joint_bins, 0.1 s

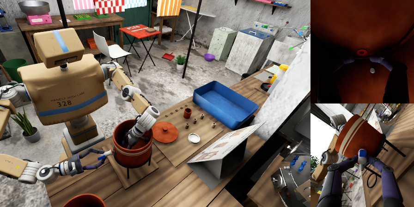R joints 80 35 -109 85 27 27 -130, 504 -17 180, 23 97 7, 54 -7 -84, 14, tips 0 -15 145, 0 15 146. L joints 97 -2 -145 11 50 99 30, 509 85 154, -24 -43 -87, 87 -49 0, 33, tips 0 25 130, 0 -25 131. Torso joints 414. Base. Camera 970 -132 907, -57 50 -65, 60 79 9

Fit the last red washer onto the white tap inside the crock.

128 128 128 128 128 128 128 0 128 128 128 128 128 128 127 128 127 128 130 127 129 68 128 128 128 128 128 128 128 128 128 128
